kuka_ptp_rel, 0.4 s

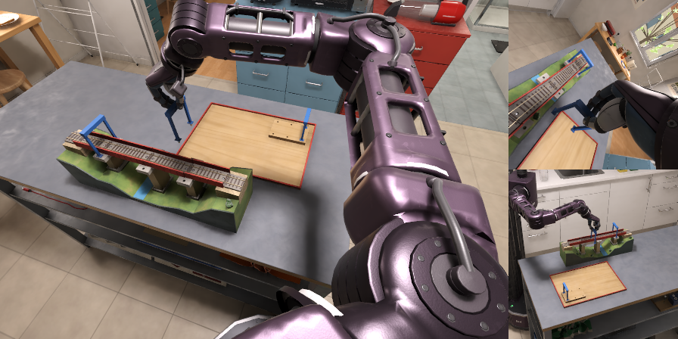R joints 95 52 -89 102 73 -62 15, 565 -171 259, 12 -18 -98, 81 58 -1, 7, tips 13 29 104, 20 49 105, 6 49 105, -9 35 47, -18 35 42. Torso joints 736. Base. Head -37 53. Camera 111 -48 599, 48 -36 -80, -60 -80 0

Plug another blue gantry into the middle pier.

PTP_REL {A1 -0.34, A2 -11.02, A3 -1.54, A4 -2.76, A5 -4.88, A6 -1.28, A7 9.36}
GRIP(0.0)
